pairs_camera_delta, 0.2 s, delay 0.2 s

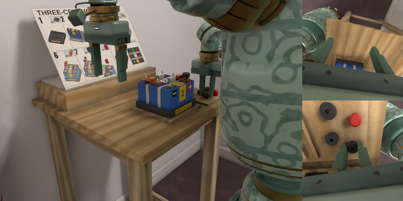R 202 -27 900, 2 93 37, 84 19 -51, 22. L -100 -65 593, 3 93 36, -74 -22 63, 80. Base. Camera 336, -2 -93 -36

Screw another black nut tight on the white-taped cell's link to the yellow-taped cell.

R: position x=-1 y=-18 z=-7 rotation rx=+0.0 ry=-0.4 rz=-0.2 grip=-22 | L: position x=+0 y=+0 z=+0 | base forward=+0 left=+0 turn_left=+0.0
